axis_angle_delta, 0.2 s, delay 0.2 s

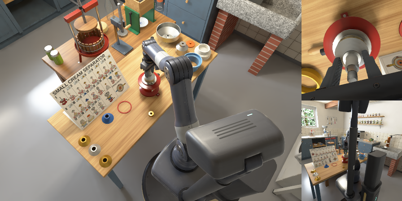R 526 -247 170, 0 0 -100, 1 100 0, 41. Base. Camera 17 348 1155, 33 -39 -86, -76 -65 1

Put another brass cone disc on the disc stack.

position: 0.0 0.0 1.5; gripper: 4.6
base: 0.0 0.0 0.0
